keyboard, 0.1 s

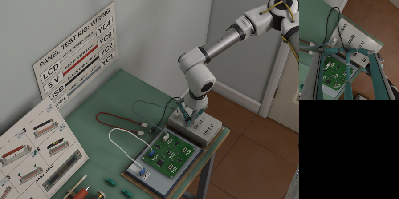R 162 1365 1007, -3 99 16, 83 11 -55, 7, tips 0 -17 197, 3 2 197, -9 0 197. Base. Camera 1437, 0 78 63, 100 0 0

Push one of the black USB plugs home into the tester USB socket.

> a1 x7 thumb 0 3 0 index 3 1 3 middle 3 2 2
